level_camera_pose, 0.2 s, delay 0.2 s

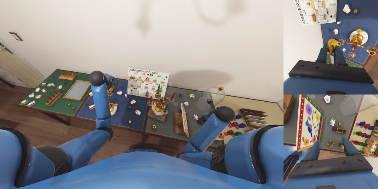R 453 631 252, 24 93 28, 92 -31 24, 74. L -221 521 467, 0 82 57, -38 52 -76, 25. Base. Head -1 54. Camera 1681, 0 81 58, 100 0 0
R613658313524593528592469524074 L445630367500582557462552424025 B500500500 E500500

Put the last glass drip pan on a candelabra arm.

L445630367500582557462553424021 B491479628
